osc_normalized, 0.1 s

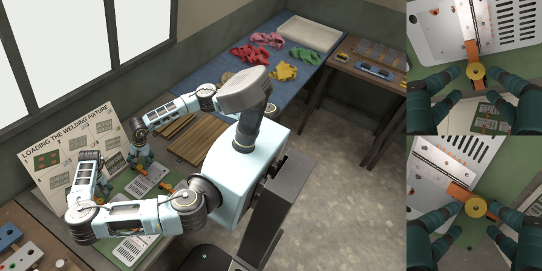R 500 -27 34, 0 -1 -100, 85 53 -1, 35, tips 18 -26 131, 19 26 131, -19 25 131, -19 -25 131. L 506 212 50, 0 0 -100, 23 97 0, 34, tips 19 25 131, 19 -25 131, -19 -25 131, -19 25 131. Base. Camera -150 628 1139, 34 -62 -70, -82 -56 10

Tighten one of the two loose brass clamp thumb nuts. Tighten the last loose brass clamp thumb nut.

[0.002, 0.002, -0.002, 0.000, 0.000, 0.004, 0.37, 0.000, 0.000, 0.000, 0.000, 0.000, 0.000, 0.000, 0.000, 0.000, 0.000, 0.000, 0.000, -0.002, 0.010, 0.001, 0.001, 0.000, 0.164, 0.39, 0.000, 0.000, 0.000, 0.000, 0.000, 0.000, 0.000, 0.000, 0.000, 0.000, 0.000, 0.000, 0.000, 0.000, 0.000]
